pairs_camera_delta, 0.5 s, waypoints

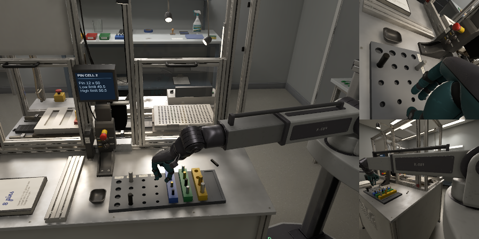R -63 214 1068, -1 87 49, -84 -27 46, 20, tips 15 30 122, 24 65 123, 6 65 123, -8 32 78, -18 33 69. Base. Camera 1718, 2 -87 -49

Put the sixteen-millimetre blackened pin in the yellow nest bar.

position x=-111 y=+38 z=-20 rotation rx=-0.1 ry=-0.3 rz=+0.4 thumb thumb_x=+0 thumb_y=+0 thumb_z=+0 index index_x=+0 index_y=+0 index_z=+0 middle middle_x=+0 middle_y=-1 middle_z=+0 ring ring_x=+0 ring_y=+0 ring_z=+0 little little_x=+0 little_y=+0 little_z=+1 | base forward=+0 left=+0 turn_left=+0.0
